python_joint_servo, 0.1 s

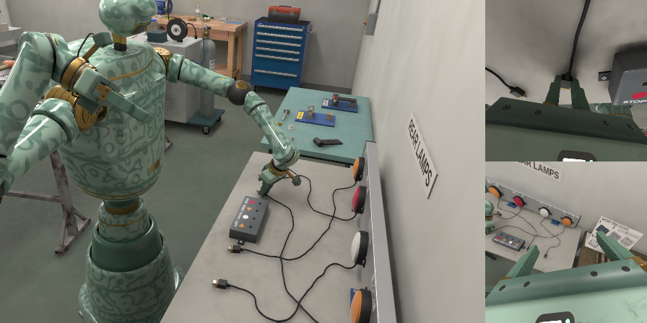R joints 4 75 68 141 -123 115 -34, 337 -376 515, 86 12 -49, 36 -83 43, 110. L joints 84 11 -118 50 133 -96 -142, 508 177 22, -32 17 -93, -48 -88 0, 20. Torso joints 342. Base. Camera 670 -962 792, -19 85 -49, 97 25 6
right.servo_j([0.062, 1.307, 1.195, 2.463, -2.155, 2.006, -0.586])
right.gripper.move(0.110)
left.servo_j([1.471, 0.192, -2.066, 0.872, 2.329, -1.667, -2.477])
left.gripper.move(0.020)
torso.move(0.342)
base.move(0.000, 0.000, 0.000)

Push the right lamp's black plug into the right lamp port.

left.servo_j([1.481, 0.201, -2.067, 0.897, 2.320, -1.657, -2.466])
left.gripper.move(0.000)
